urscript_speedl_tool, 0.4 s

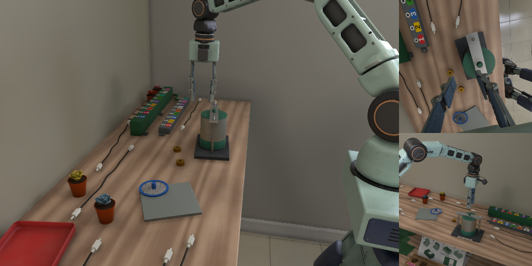R 21 336 1082, 0 100 -1, 100 0 -9, 49. Base. Camera 1391, 1 40 92, 100 -3 0

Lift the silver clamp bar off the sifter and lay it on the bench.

speedl(in_tool([0.027, 0.096, -0.005, 0.01, 0.01, -0.05]), a=5)
rq_move(164)
set_base([0.000, 0.000, 0.000])
